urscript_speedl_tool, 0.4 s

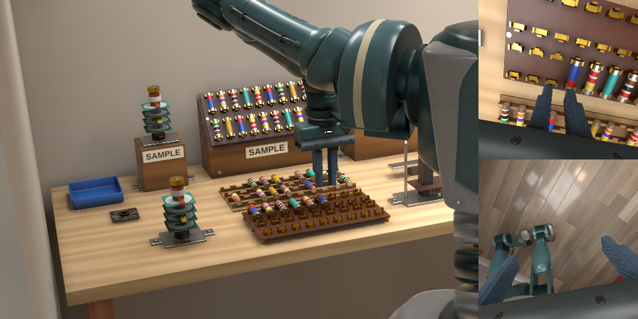R 754 360 1093, 0 100 0, 87 0 -49, 110. L 134 588 1492, 0 100 0, -96 0 -27, 17. Base. Camera 648, -2 34 94, 100 7 0

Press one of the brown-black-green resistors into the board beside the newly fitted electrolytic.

speedl(in_tool([0.000, 0.000, 0.000, 0.00, 0.00, 0.00]), a=5) # right
rq_move(0) # right
speedl(in_tool([-0.153, -0.136, -0.005, 0.00, 0.00, 0.00]), a=5) # left
rq_move(216) # left
set_base([0.000, 0.000, 0.000])
